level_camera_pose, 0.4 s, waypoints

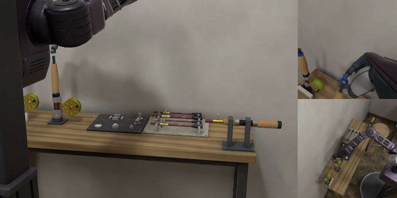R -344 262 1522, -46 89 3, 8 1 100, 6, tips 13 25 104, 14 51 105, 5 37 56, -8 35 49, -18 34 44. Base. Camera 537, 0 28 96, 100 0 0
R414566630454589503508501600006t500500500i500500500m500500500r500500500l500500500 B500500500

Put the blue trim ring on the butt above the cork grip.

R414568631454589503509501600000t501506499i501494499r500499500l501500501
